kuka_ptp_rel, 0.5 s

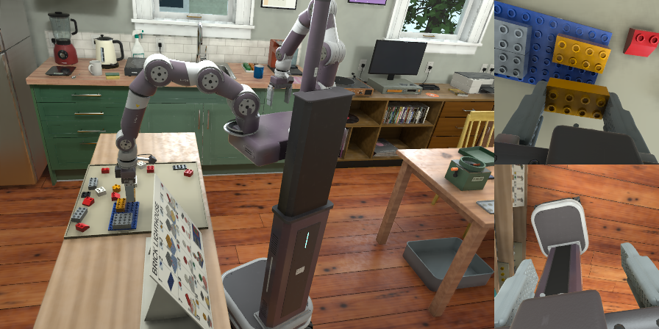R joints -4 -4 21 130 0 33 4, 303 -172 303, 0 0 -100, 0 -100 0, 94. L joints 73 56 14 91 1 19 -2, 183 587 74, 1 1 -100, 95 -31 0, 62. Torso joints 869. Base. Camera -953 863 866, 71 -50 -50, -54 -84 8

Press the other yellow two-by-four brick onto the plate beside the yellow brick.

R: PTP_REL {A1 0.06, A2 0.00, A3 0.01, A4 0.01, A5 0.02, A6 -0.02, A7 -0.08}
L: PTP_REL {A1 0.51, A2 1.90, A3 0.03, A4 -1.69, A5 0.11, A6 -0.15, A7 -3.29}
L: GRIP(52.4)
